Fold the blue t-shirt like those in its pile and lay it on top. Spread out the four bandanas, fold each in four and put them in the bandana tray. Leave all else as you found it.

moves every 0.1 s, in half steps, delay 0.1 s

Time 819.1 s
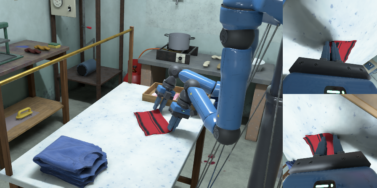C523 R530687635465593489590536525024e626647620 L544686582465594493410465473015e589647511

R512502504504500483500 L515502505504502483500
R519502505505500481500 L519500505505500481500
R525500507507500480500 L522500506507500480500
R527500508506500478500 L526502506506500478500
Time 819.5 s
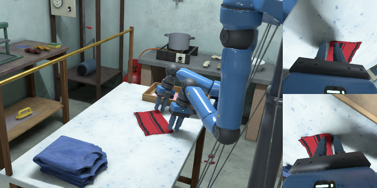C523 R533687636477597492593525525026e623647621 L548687583477597497407477473026e589647512

R526500506504500479500 L526500506505500481500
R516500502504500488500 L516498507504502488500
L505500502
hold
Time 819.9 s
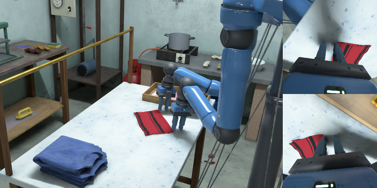C523 R538687637490599496596511526026e620647622 L552687584490600501404491473026e590647513

hold
R505490502497502499504 L499490498503502501505
R509480505495504498511 L497480499503504503512
R510476503495510498500 L496476500503510503500
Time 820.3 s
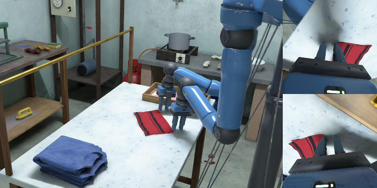C523 R538686637490599495596511525026e620647622 L552686584490599502404491474026e590647512

R510476498496516500517 L491476499503514503509
R506480493496520502500 L484480498502520504500
R501486487497526503505 L476484499501526502505
R496488480497530503500 L467486498498530501500
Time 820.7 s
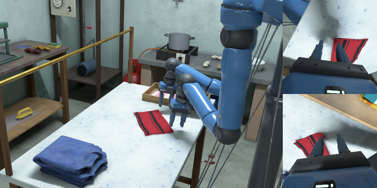C523 R540681637490599493598511514043e620647622 L550681584488599505402489484043e590647512

R495490476499532503503 L462488498498532501504
R493494473498534501500 L461492501499534503500
R491494473496534502504 L460494503499534503503
R492496475499534503500 L462496507498534501500
